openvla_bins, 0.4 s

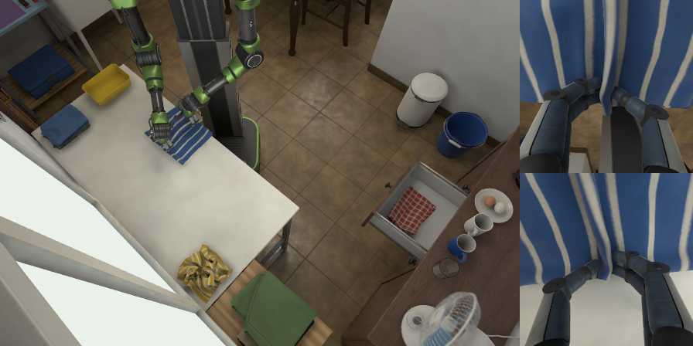R -480 -142 1809, 6 40 92, 73 61 -31, 13, tips 0 -15 144, 12 15 146, -12 14 145. L -365 -272 1866, 1 46 89, -73 -60 32, 10, tips 0 13 144, 12 -15 146, -12 -13 144. Base. Camera 1827, -3 -42 -91

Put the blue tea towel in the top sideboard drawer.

128 128 128 128 128 128 60 128 125 129 128 130 128 128 131 128 128 128 127 128 128 128 63 128 131 128 128 125 128 128 124 129 128 128 128
